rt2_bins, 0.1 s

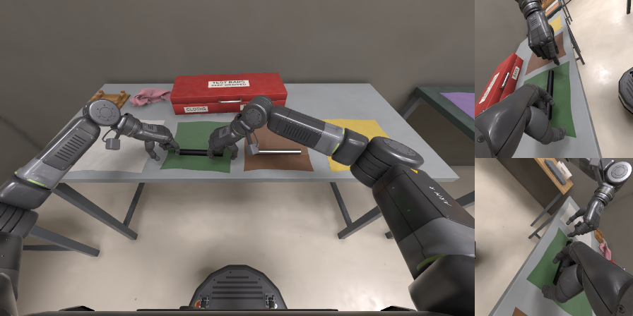R 479 51 924, 13 -1 -99, -1 100 -1, 33, tips 15 14 124, 15 80 125, 6 44 74, -10 40 66, -21 39 60. L 491 249 921, 0 -1 -100, -36 93 -1, 33, tips 15 -14 125, 15 -80 125, 6 -43 75, -10 -40 66, -21 -39 60. Base. Head 0 49. Camera 85 2 1396, 64 0 -77, 0 -100 0

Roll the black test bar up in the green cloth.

0 126 129 129 128 135 124 167 128 128 128 128 128 128 128 128 128 128 128 128 128 128 128 128 128 128 128 128 128 168 128 128 128 128 128 128 128 128 128 128 128 128 128 128 128 128 128 128 128 128
